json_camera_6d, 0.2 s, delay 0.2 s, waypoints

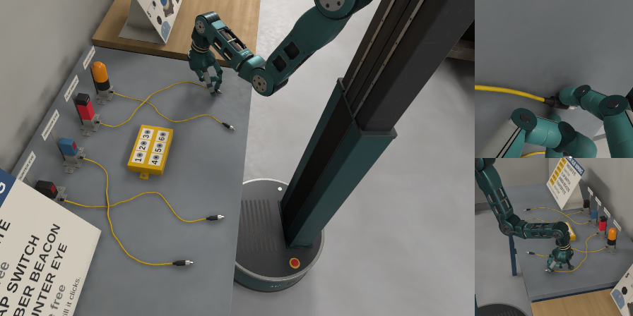R -90 -255 1227, 27 72 64, 89 7 -46, 33, tips 0 30 107, 14 8 152, -25 15 156. Base. Camera 856, 12 -59 -80
{"arm": {"position": [-0.090, -0.255, 1.227], "rotation": [0.375, -0.692, 0.617, 0.885, 0.071, -0.459], "gripper": 0.033, "thumb": [0.000, 0.030, 0.107], "index": [0.014, 0.008, 0.152], "middle": [-0.025, 0.015, 0.156]}, "base": [0.000, 0.000, 0.000]}

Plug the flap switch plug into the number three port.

{"arm": {"position": [-0.091, -0.252, 1.229], "rotation": [0.373, -0.693, 0.617, 0.887, 0.071, -0.457], "gripper": 0.016, "thumb": [0.000, 0.030, 0.106], "index": [-0.008, -0.005, 0.137], "middle": [-0.011, 0.006, 0.155]}, "base": [0.000, 0.000, 0.000]}
